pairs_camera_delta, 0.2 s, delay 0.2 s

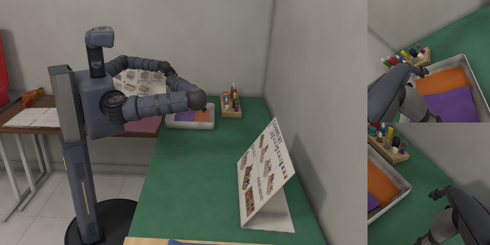R 52 -63 1635, 4 84 55, 98 -15 15, 96, tips 15 -12 123, 24 105 125, 7 107 125, -10 40 66, -22 39 60. L 9 -155 1820, 9 93 36, -98 15 -15, 96, tips 15 13 123, 24 -106 124, 6 -106 125, -10 -40 66, -22 -39 60. Base. Camera 842, -1 -89 -45

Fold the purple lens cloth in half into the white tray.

R: position x=+6 y=+25 z=-78 rotation rx=-0.4 ry=-8.7 rz=-3.5 thumb thumb_x=+0 thumb_y=+1 thumb_z=+0 index index_x=+0 index_y=+1 index_z=+0 middle middle_x=+0 middle_y=+0 middle_z=+0 ring ring_x=+0 ring_y=+0 ring_z=+0 little little_x=+0 little_y=+0 little_z=+0 | L: position x=-29 y=+28 z=-84 rotation rx=-0.4 ry=-8.7 rz=-3.5 thumb thumb_x=+0 thumb_y=+0 thumb_z=+0 index index_x=+0 index_y=+0 index_z=+0 middle middle_x=+0 middle_y=+0 middle_z=+0 ring ring_x=+0 ring_y=+0 ring_z=+0 little little_x=+0 little_y=+0 little_z=+0 | base forward=+0 left=+0 turn_left=+0.0
